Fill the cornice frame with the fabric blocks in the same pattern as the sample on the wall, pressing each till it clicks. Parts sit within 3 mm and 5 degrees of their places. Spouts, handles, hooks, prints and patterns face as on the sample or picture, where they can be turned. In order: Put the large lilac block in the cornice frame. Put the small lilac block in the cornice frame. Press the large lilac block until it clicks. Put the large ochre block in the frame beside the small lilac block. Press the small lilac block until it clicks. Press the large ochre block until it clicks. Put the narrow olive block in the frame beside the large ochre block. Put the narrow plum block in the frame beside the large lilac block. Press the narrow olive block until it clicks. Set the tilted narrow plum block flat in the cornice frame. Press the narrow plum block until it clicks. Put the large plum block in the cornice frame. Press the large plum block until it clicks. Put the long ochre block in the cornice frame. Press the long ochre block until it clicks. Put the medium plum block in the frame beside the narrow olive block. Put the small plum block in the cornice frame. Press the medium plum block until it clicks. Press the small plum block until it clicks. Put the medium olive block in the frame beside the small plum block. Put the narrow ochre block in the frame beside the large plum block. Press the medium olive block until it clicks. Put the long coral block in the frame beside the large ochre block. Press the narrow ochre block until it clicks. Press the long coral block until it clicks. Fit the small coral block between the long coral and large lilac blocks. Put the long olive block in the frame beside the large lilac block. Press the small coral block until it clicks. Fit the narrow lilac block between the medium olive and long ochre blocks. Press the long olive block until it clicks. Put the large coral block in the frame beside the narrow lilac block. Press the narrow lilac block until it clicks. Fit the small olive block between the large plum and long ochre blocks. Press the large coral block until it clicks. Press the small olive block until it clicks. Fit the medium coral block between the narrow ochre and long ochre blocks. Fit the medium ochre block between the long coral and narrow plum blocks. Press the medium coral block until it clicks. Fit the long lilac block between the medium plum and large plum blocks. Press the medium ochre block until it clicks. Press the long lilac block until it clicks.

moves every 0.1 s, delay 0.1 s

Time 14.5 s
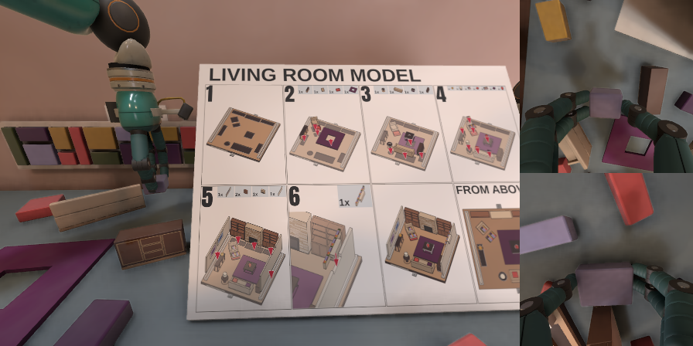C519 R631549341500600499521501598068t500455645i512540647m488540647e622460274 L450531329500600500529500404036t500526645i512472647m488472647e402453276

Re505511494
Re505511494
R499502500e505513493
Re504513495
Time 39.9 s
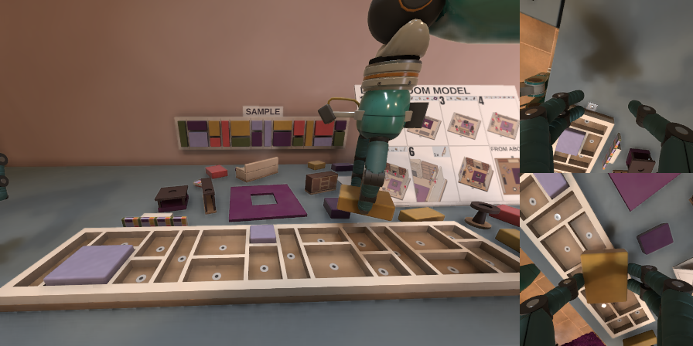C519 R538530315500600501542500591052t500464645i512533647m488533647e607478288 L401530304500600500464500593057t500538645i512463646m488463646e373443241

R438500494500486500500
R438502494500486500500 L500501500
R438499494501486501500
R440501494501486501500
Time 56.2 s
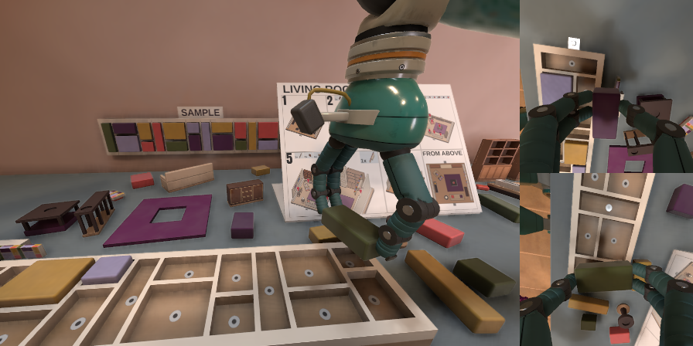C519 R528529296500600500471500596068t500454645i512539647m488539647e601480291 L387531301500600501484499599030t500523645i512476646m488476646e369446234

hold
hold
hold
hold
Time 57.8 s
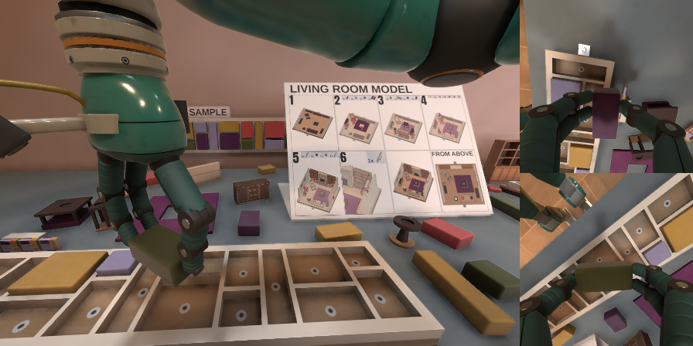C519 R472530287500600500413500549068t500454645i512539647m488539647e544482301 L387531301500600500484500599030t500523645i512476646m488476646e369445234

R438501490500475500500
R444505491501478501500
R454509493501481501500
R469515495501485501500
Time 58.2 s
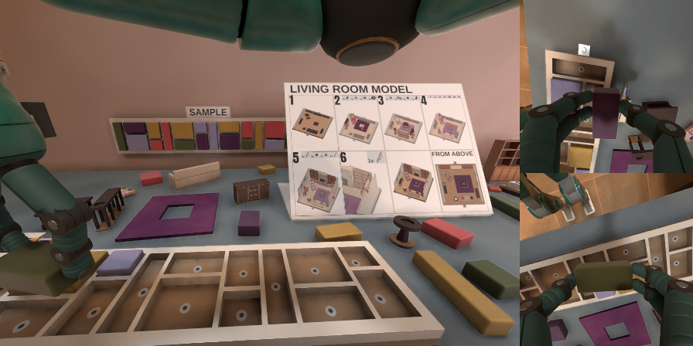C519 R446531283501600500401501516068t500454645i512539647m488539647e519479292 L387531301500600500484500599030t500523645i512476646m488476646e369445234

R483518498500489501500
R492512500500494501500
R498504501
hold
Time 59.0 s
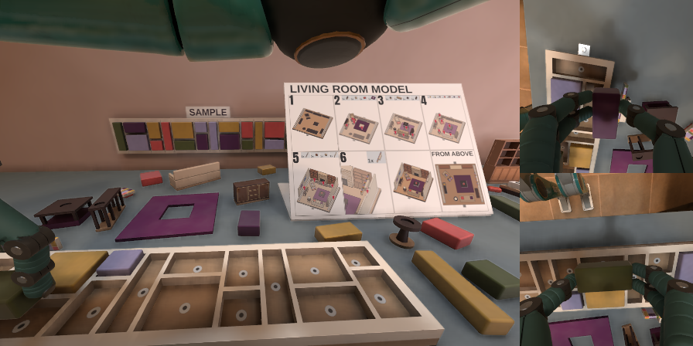C519 R436537282499600500400499498068t500454645i512539647m488539647e511480287 L387531301500600500484500599030t500523645i512476646m488476646e369445234

R501504500499500499500
R502508500498501499500
R502512500e501504500
R501514500500500500500e501504500
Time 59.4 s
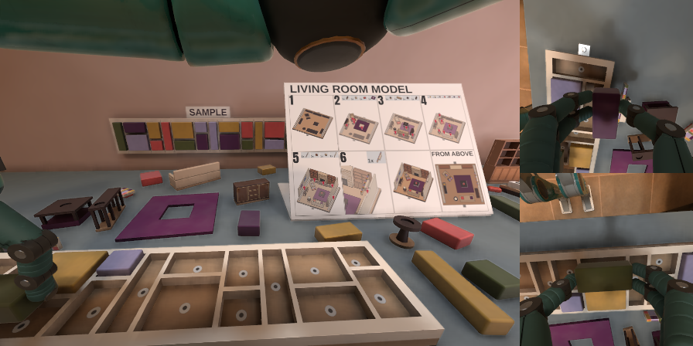C519 R437539282500600499400500499068t500454645i512539647m488539647e511481287 L387531301500600500484500599030t500523645i512476646m488476646e369445234

R500514500
R500512500
R500507500
Lt500486496
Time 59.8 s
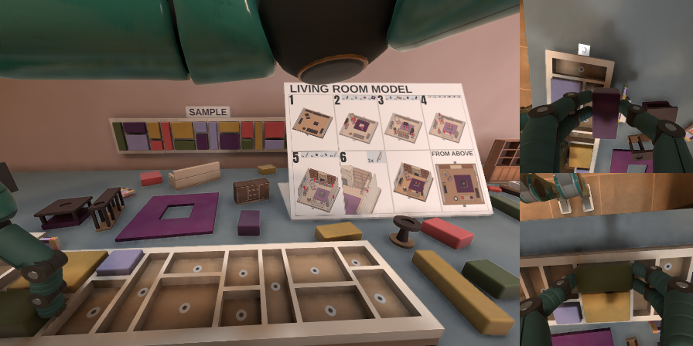C519 R437544282500600499400500499068t500454645i512539647m488539646e511483286 L387531301500600500484500599030t500523645i512476646m488476646e369445234

hold
hold
Rt500509500i500493500m500493500
R500502500t500501500i500500501m500500501
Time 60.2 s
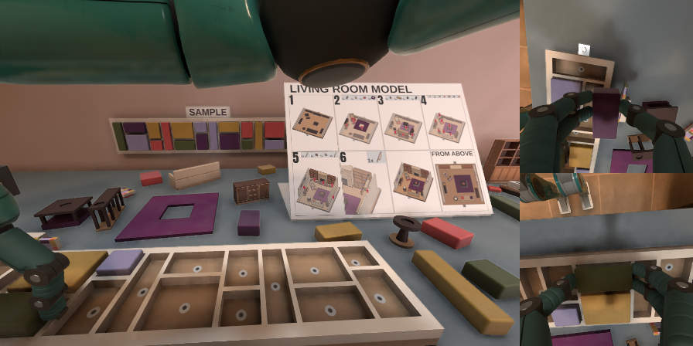C519 R437545282500600499400500499068t500454645i512539647m488539646e511484286 L387531301500600500484500599030t500524645i512476646m488476646e369445234

Rt500499500i500502500m500502500
R500499500t500498500i500503500m500503500
R501492500t500497500i500505500m500504499
R502485499501500500500t500496500i500504500m500504500
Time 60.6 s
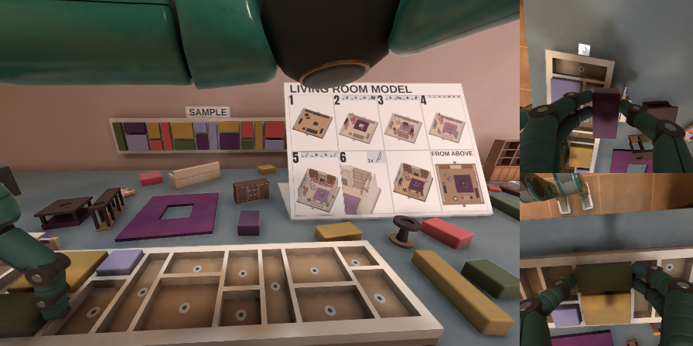C519 R437545282500600498400500499072t500452645i512541647m488541647e511484286 L387531301500600500484500599030t500524645i512476646m488476646e369445234

R502489500t500498500i500505500m500505500
R501496500t500501500i500504500
Ri500503500
Rt500502500
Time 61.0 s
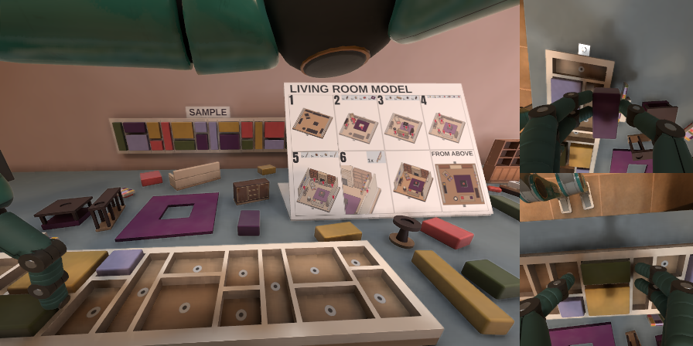C519 R437541282500600499400500499079t500450645i512546647m488547647e512482287 L387531301500600500484500599030t500524645i512476646m488476646e369445234

Rt500506500i500496500m500496500
R500501500t500513500i500488500m500488500
hold
R500502500t500511500i500488500m500488500
R500502500t500502500i500498500m500498500
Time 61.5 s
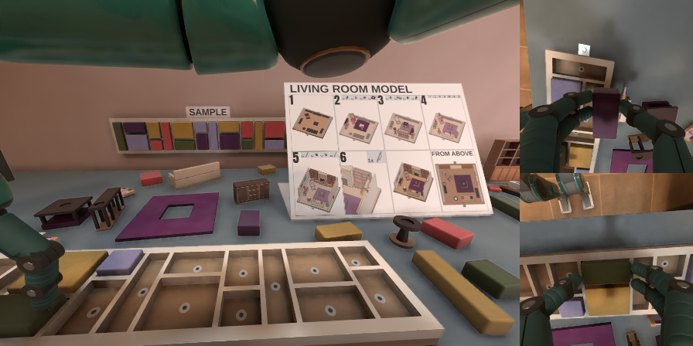C519 R437541282500600499400500499061t500461645i512538647m488538647e512482287 L387531301500600500484500599030t500524645i512476646m488476646e369445234

R500502500t500507499i500494499m500494499
R500502500t500501500i500499500m500499500
R500506500t500506499i500495499m500495499
R500510500t500502500i500498500m500498500
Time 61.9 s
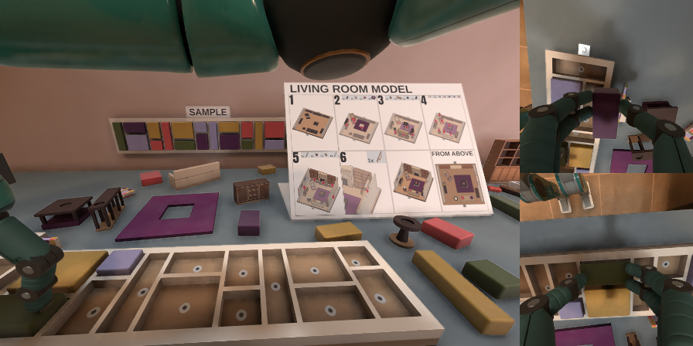C519 R437542282500600499400500499048t500467645i512532646m488532646e512482287 L387531301500600500484500599030t500524645i512476646m488476646e369445234

R501512500t500506500i500496500m500496500
R501514500500500499500t500506499
R501514500m500497500
hold
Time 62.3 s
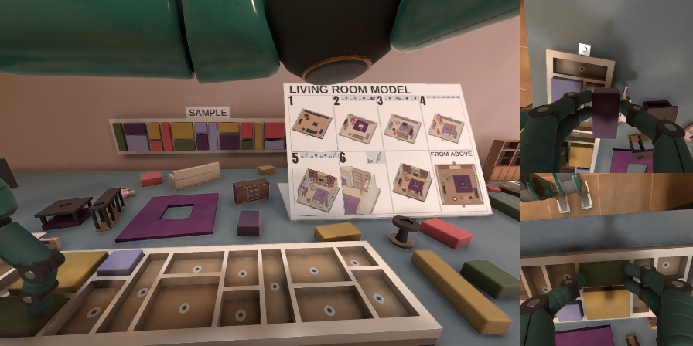C519 R437543282499600500400499499048t500466645i512531646m488531646e511483287 L387531301500600500484500599030t500524645i512476646m488476646e369446234

hold
R502514500
R503510500 L500500501500501500500
R505491501500502499500t500500501i500504502m500504502 L502507498497504500500
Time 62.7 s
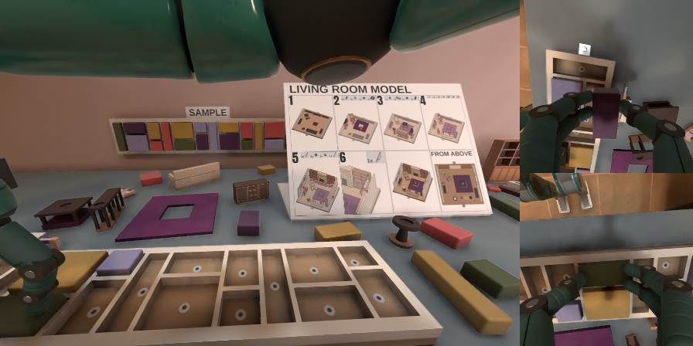C519 R437543282499600499400499499048t500465645i512531645m488531645e512483287 L387531301500600500484500599030t500524645i512476646m488476646e369446234

R511471502500504499500t500487502i500515502m500516502 L504513494494508500500
R529464506500508500500t500476501i500524501m500524501e527482520 L505514493493508499500
R548473509500512500500t500479499i500521499m500521499 L505512494494507499500
R559487511499514500500t500487499 L503508496496504500500
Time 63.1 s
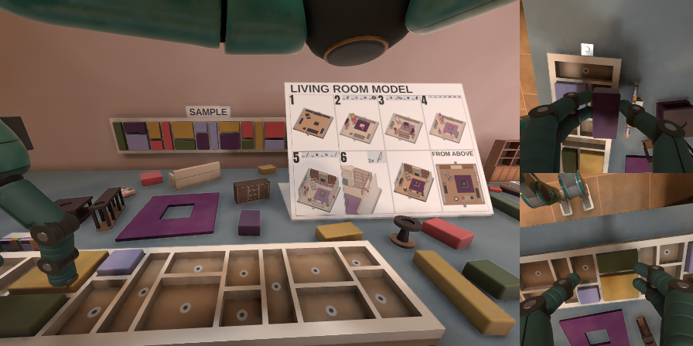C519 R446532283499600500400499507079t500451647i512547648m488547648e518479292 L389536299501600492494508600030t500524645i512476646m488476646e370447237

R562496512499514500500
R563499512499514499500t500498500m500502500 L500501500
R562500512499515499500
R562501512499515499500
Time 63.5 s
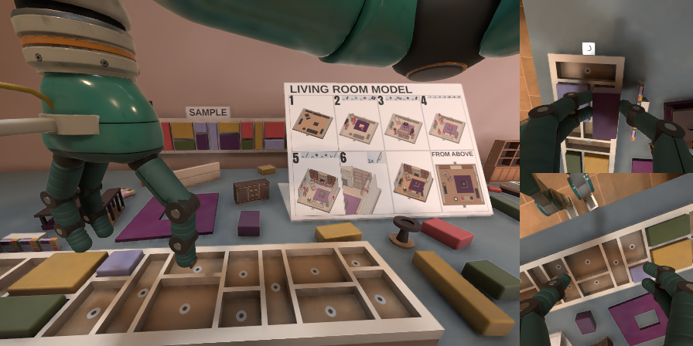C519 R472530288498600500404498528095t500443646i512556646m488556647e543481301 L389538298500599490497510599030t500524645i512476646m488476646e371448239

R562501512499514499500e562500503
R562500511499514499500
R562500511499514499500
R562500512499514499500
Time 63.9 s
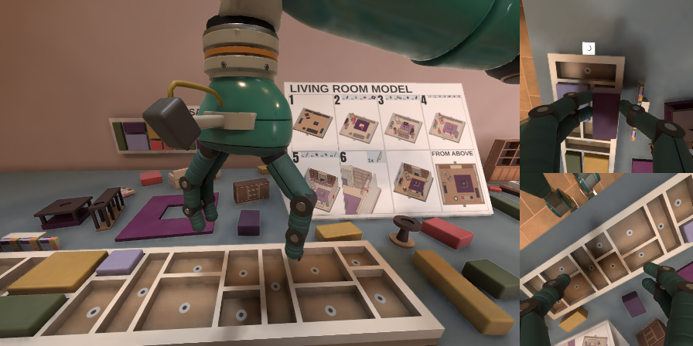C519 R499530293499600500412499548095t500443646i512556646m488556647e570481302 L389538298500599490497510599030t500524645i512476646m488476646e371448239

R562501512500514499500
R561500512500514499500
R561500512500514499500
R562500512499514500500
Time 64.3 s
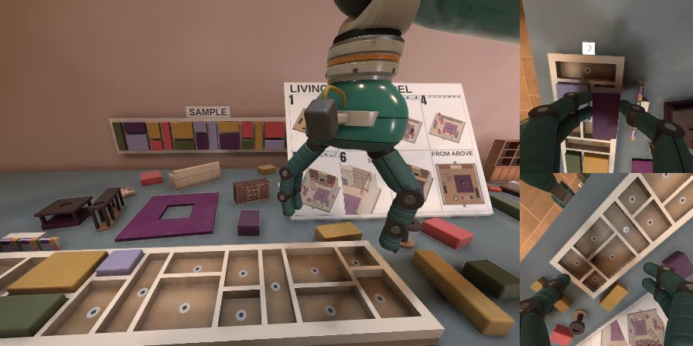C519 R526530298499600500424500565095t500443646i512556646m488556647e597479294 L389537298500599490497510599030t500524645i512476646m488476646e371448239

R562501512499514500500
R562500512500514499500
R562500512500514499500
R562500512500514499500e534470456
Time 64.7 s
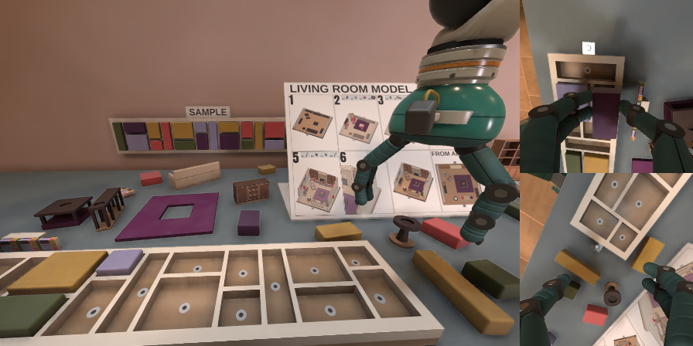C519 R553530303499600500440500580095t500443646i512556646m488556647e620472277 L389538298500599490497510599030t500524645i512476646m488476646e371448239

R562501512500514499500
R562500512500514499500
R562500512500514500500
R563500512500514500500
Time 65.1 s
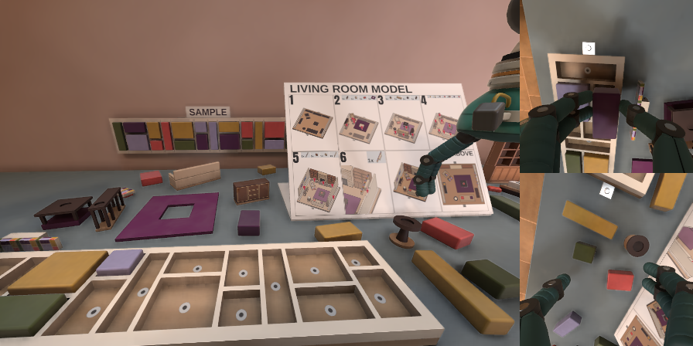C519 R576530307500600499456500590095t500443646i512556646m488556647e632459259 L389538298500599490497510599030t500524645i512476646m488476646e371448239

R563501511500513499500
R562500511500514499500
R562500511500514499500
R562500511500514499500
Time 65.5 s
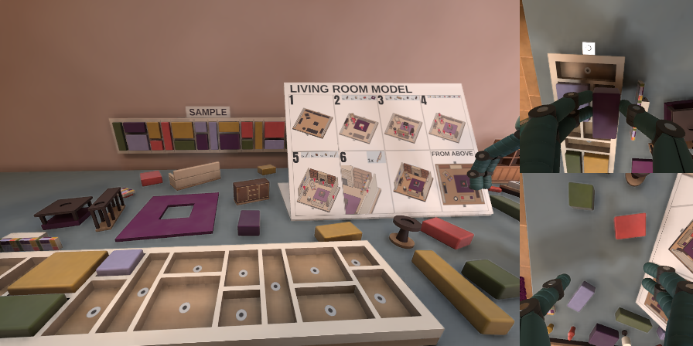C519 R607529312499600500478500598095t500443646i512556646m488556647e635451248 L389538298500599490497510599030t500524645i512476646m488476646e371448239

R562501511500514499500
R562501511500514499500
R562501511500514499500
R561501511500514499500
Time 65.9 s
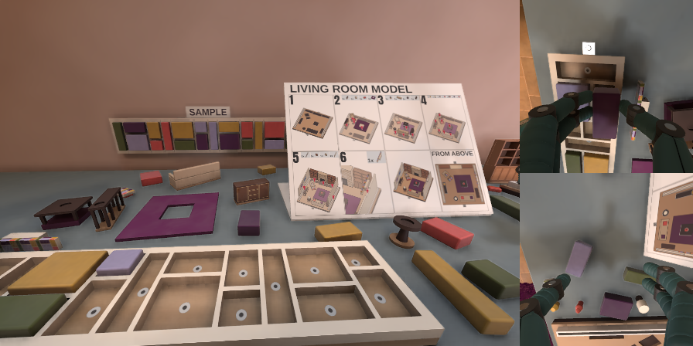C519 R633529317499600499499501600095t500443646i512556646m488556647e635450246 L389538298500599490497510599030t500524645i512476646m488476646e371448239

R559502511500513499500
R551507509500512499500
R541512508500510498500e496518517
R526517505500508498500
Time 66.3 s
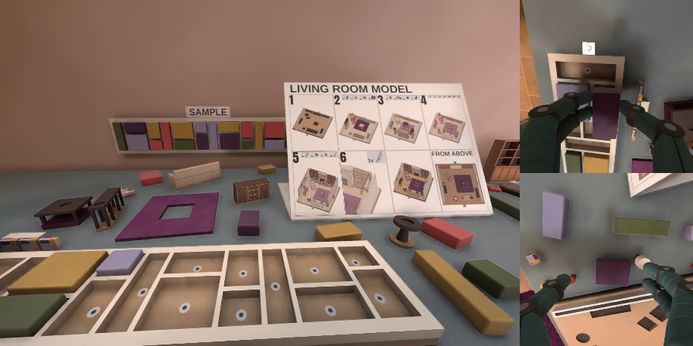C519 R657532321499600500518501598095t500443646i512556646m488556647e635458251 L389538298500599490497510599030t500524645i512476646m488476646e371448239

R513518503501506499500
R506513501
hold
hold
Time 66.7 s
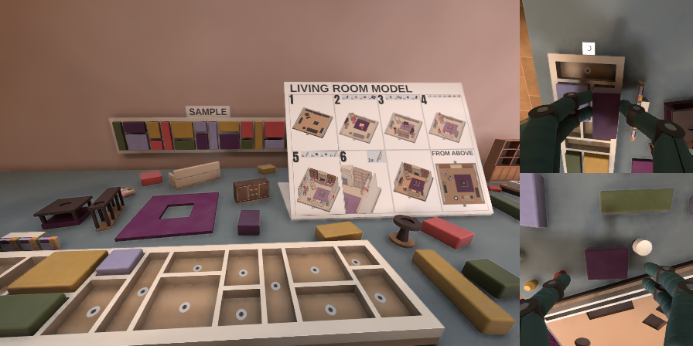C519 R663537323500600500525500597095t500443646i512556646m488556647e634463256 L389537298500599490497510599030t500524645i512476646m488476646e370448239

hold
R493512502t500506500i500494500m500495500 L502504497499501500500
R488524504499501500500 L504508494
R490526504i500494500 L504512495499500500500
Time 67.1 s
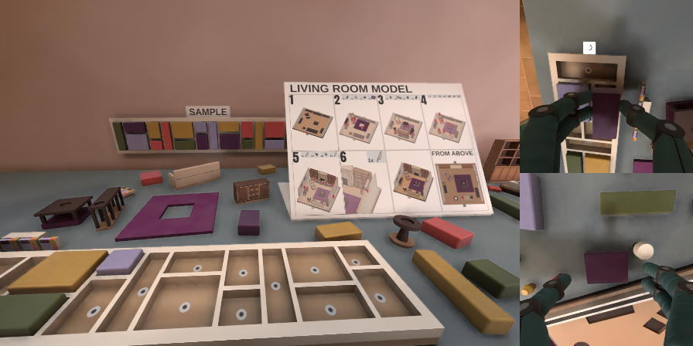C519 R661541323500600500525500597091t500446646i512553646m488554647e634464256 L390538297500599489497511599030t500524645i512476646m488476646e371448239

R494524501i500493501m500495500 L501514498
R495525499i500492502m500495500 L501513501
R495524498t500501500i500491503m500495500 L501509503
Rt500503500i500491504m500495500 L502505503
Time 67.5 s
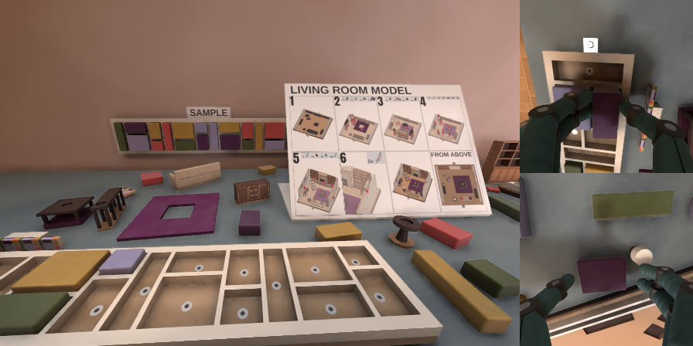C519 R661543325502600506527494596082t500449646i512548643m488548647e634465256 L390544296500599489497511599030t500524645i512476646m488476646e371450241

Rt500504500i500491504m500495500 L501503502
Rt500504500m500495500
Rt500503500m500495500
Rt500503500m500495500
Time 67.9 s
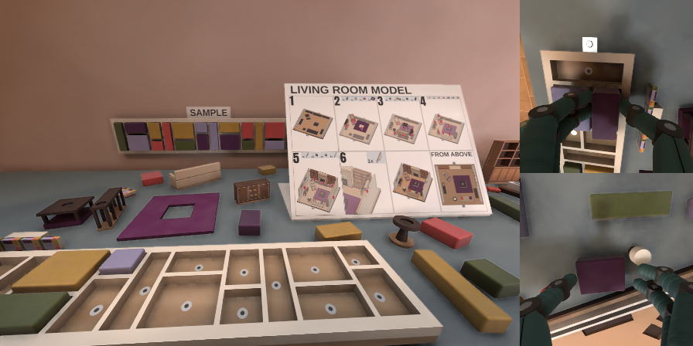C519 R661543326502600507527493596075t500453646i512547642m488543647e634465256 L390544296500599489497511599030t500523645i512476646m488476646e371450241

Rt500503500m500495500 Lt500491498i500508498m500508498
Rt500503500i500496504m500495500 L501503502t500498500i500502500m500502500
Rt500504500m500495500 Lt500501500i500499500m500499500
Rt500505500m500495500 L501502502t500503500i500498500m500498500
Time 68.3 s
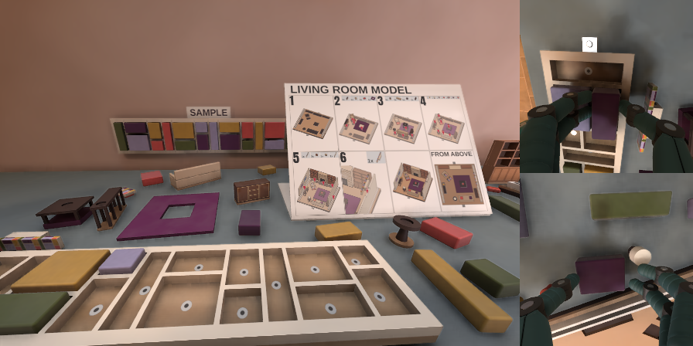C519 R661543325502600507527493596069t500456646i512547642m488537647e634465256 L390544296500599489497511599031t500524645i512475646m488475646e371450241

Rt500505500i500496504m500495500 L501499502t500504500i500497500m500497500
Rt500505500m500495500 L501494502503500500500
Rt500505500m500495500 L504490501506500500500i500497500m500497500
Rt500505500m500495500 L512492500508500500500i500499500m500499500
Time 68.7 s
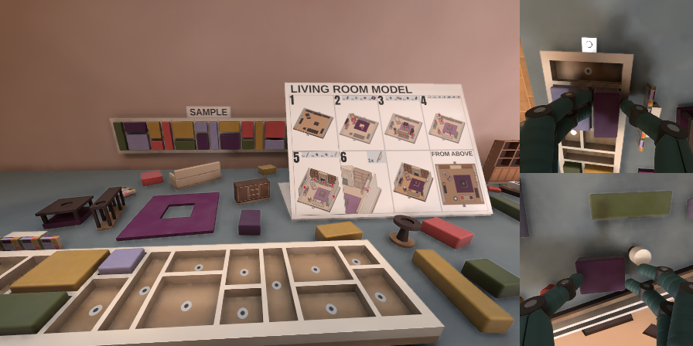C519 R661543325502600507527493596062t500461646i512547642m488532647e635465255 L390544296501600490497510599037t500527645i512473646m488473646e371450240

Rt500505500m500495500 L517497499507500500500t500501500
Rt500505500m500495500 L512499500504500500500
Rt500505500m500495500 Lt500501500
Rt500505500m500495500 Lt500501500
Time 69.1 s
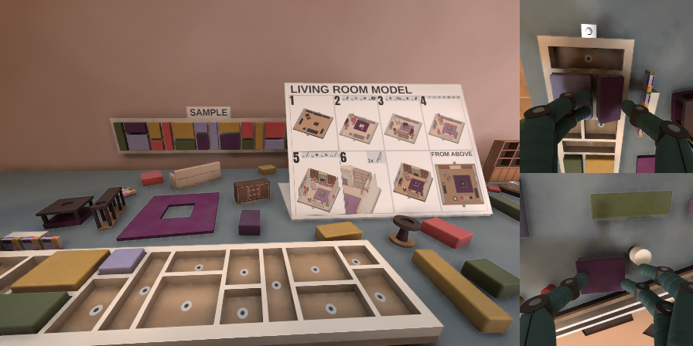C519 R661543325502600507527493596052t500467646i512547642m488526647e634465255 L395542296501600500497500600039t500528645i512472646m488472646e369449236

Rt500505500m500495500
Rt500505500m500495500
Rt500505500m500495500 L502500502
Rt500505500m500495500 L502500503
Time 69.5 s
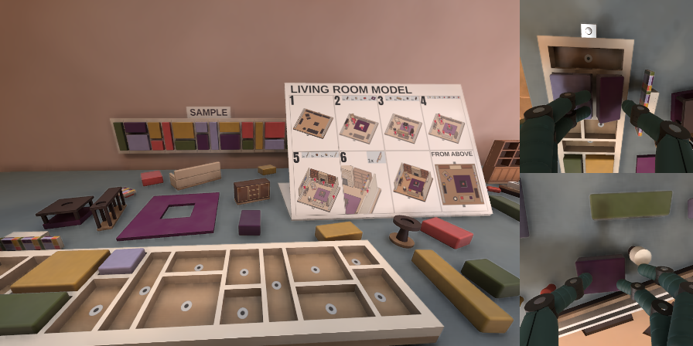C519 R661543325502600507527493596043t500473646i512547642m488520647e634465255 L395542296501600500497500600040t500529645i512472646m488472646e369449235

Rt500505500m500495500 L503500504
Rt500505500m500495500
Rt500505500m500495500
Rt500505500m500495500
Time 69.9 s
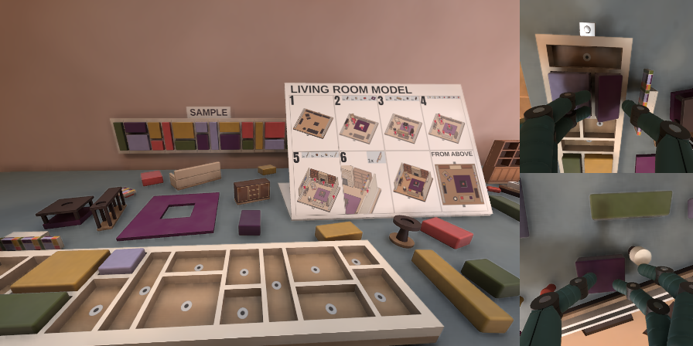C519 R661543325502600507527493596035t500479646i512547642m488515647e634465255 L395542296501600500497500600040t500529645i512472646m488472646e369449236

Rt500505500m500495500
Rt500505500m500495500
Rt500505500m500494500
Rt500486500i500480505m500519500 L501500502500496501500t500508500i500492500m500492500e502496503
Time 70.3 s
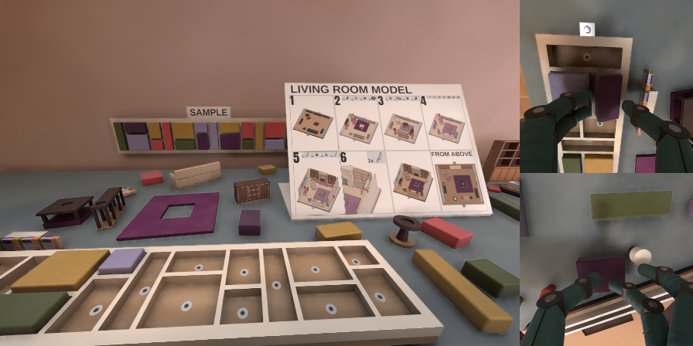C519 R661543325502600507527493596026t500485646i512547642m488509647e634465255 L395542296501600500497500600040t500529645i512472646m488472646e369449236

Rt500476500i500483505m500523500 L501499502500487502500t500516500i500484500m500483500
R494518496t500469500i500491506m500530500 L502499502500481502500t500521500i500479500m500479500
R494510495t500470499i500502506m500533499 L502500502499479502500
R494500495t500478499i500506505m500527499 L501498502499479502500i500491500
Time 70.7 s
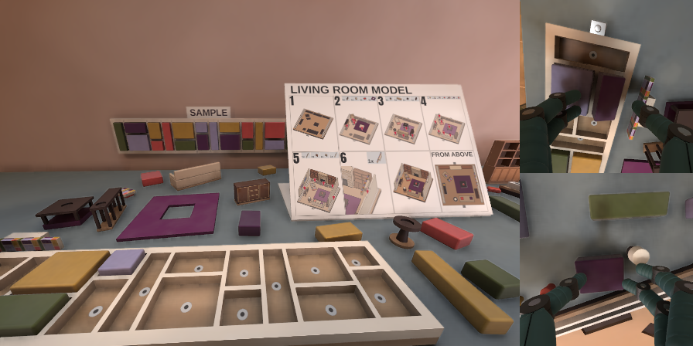C519 R661543325501600506527494596062t500461646i512546645m488533647e634465255 L395542296498600500477500597073t500546646i512456647m488456646e370448237

R494491498i500506504 L501498502499479503500t500503500m500497500
R496488500i500506502 L501499501499479502500
R499490500t500498500i500504499 L500499500499479502500
Ri500502497 L499500500498479502500
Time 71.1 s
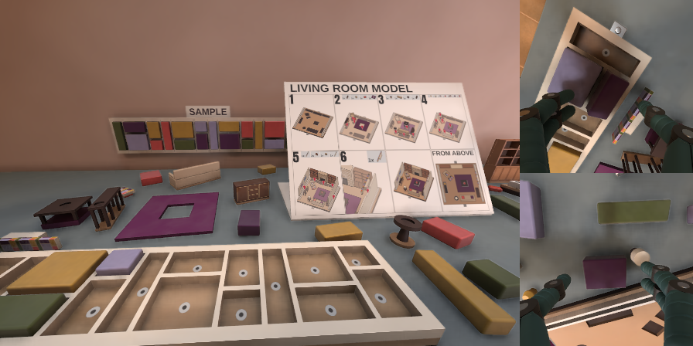C520 R659538324500600500526500597094t500444645i512554650m488555646e634463255 L395540296495600497448500585084t500551646i512450647m488450646e370447237

L500501500498479502500
L501502500498479502500
L500502500498479501500e504499508
L500502500498479501500
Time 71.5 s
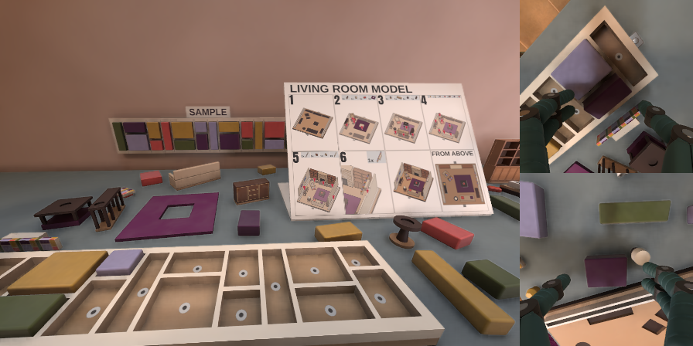C519 R659538324500600500525500597095t500443645i512555647m488555646e633463256 L395540296493600493424499565084t500551646i512450647m488450646e371447240

L500502500498479501500
L500501500497479501500
L499501501497479501500
L500501501498479501500
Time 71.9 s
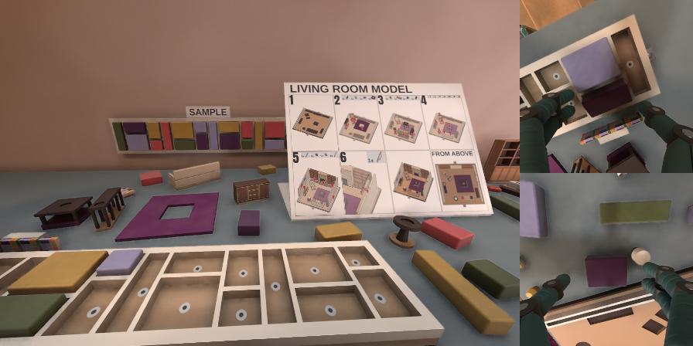C519 R659538324500600499525501597095t500443645i512556647m488555646e633463256 L395540296495599488407500538084t500551646i512450647m488450646e372447242

L500502500498479500500
L500502500497479500500
L499501500497480500500
L499504500498484500500e503499505
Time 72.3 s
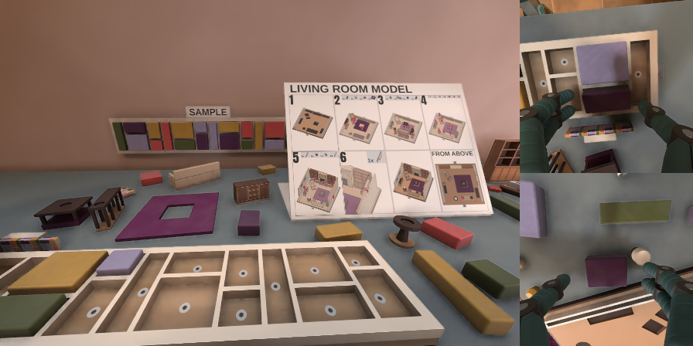C519 R659538324500600499525501597095t500443645i512556647m488555646e633463256 L395541296498599483400499507084t500551646i512450647m488450646e373448244

L499510500499491500500
L500513500
L500512499
L500507500
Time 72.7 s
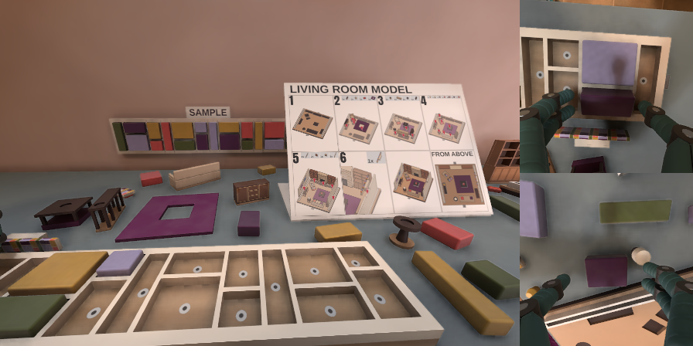C519 R659538324500600499525501597095t500443645i512556647m488555646e633464256 L395545296500598482400499495084t500551646i512450647m488450646e374449246

hold
L500502500
hold
hold
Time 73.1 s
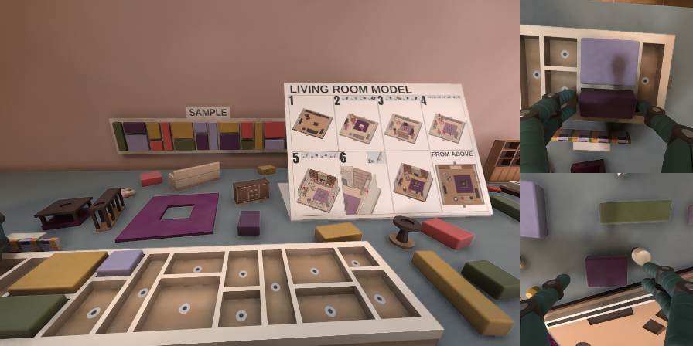C519 R659538324500600499525501597095t500443645i512556647m488555646e633464256 L395546296500598482400499495084t500551646i512450647m488450646e374450246

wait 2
L500500498
hold
L499501499
hold
